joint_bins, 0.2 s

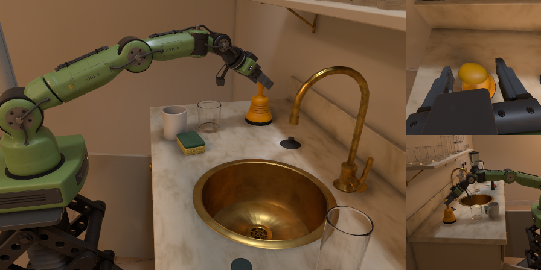R joints -16 63 -2 33 -2 33 2, 731 196 150, 75 20 -63, 27 -96 0, 69. Torso joints 203. Camera 363 -807 468, 14 88 -45, 99 -16 -1

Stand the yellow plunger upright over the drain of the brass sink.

128 128 128 128 128 128 128 79 128
